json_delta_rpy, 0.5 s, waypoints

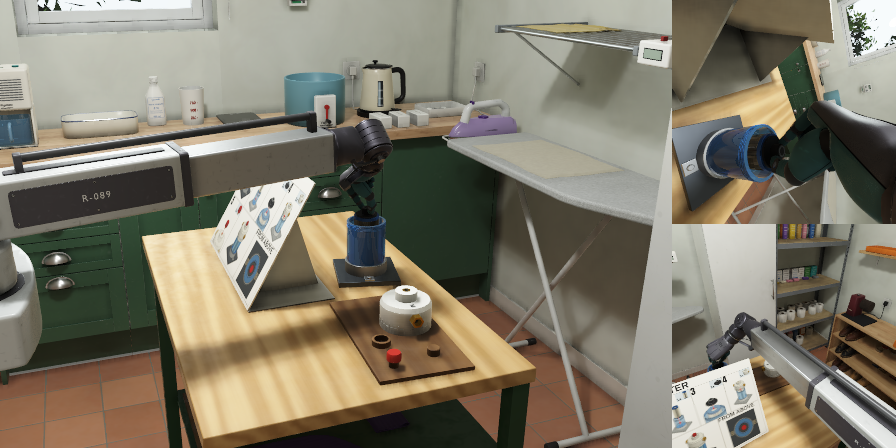R 846 154 168, 44 9 -90, -16 99 2, 2, tips 15 30 122, 16 63 122, 7 32 70, -8 29 65, -17 31 56. Base. Camera 113 -1201 690, 41 84 -34, 90 -44 0

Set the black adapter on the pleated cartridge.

{"arm": {"position": {"x": 0.2, "y": 0.0, "z": -0.3}, "rotation": {"roll": 0.2, "pitch": 0.1, "yaw": 0.1}, "grip": 0.12, "thumb": {"thumb_x": 0.7, "thumb_y": -6.0, "thumb_z": -0.1}, "index": {"index_x": 0.0, "index_y": 5.1, "index_z": 0.2}, "middle": {"middle_x": -0.1, "middle_y": 0.0, "middle_z": -0.2}, "ring": {"ring_x": -0.1, "ring_y": 0.0, "ring_z": -0.1}, "little": {"little_x": 0.3, "little_y": 0.1, "little_z": -0.1}}, "base": {"forward": 0.2, "left": 0.6, "turn_left": -0.1}}
